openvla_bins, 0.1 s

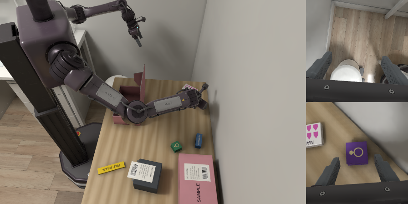R 277 9 1237, 39 17 91, 74 53 -42, 64. L -92 -446 1531, 36 59 73, -1 78 -62, 92. Base. Camera 1014, 0 -62 -78

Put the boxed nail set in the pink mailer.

131 129 135 128 128 128 139 128 128 128 128 128 128 213 128 128 128
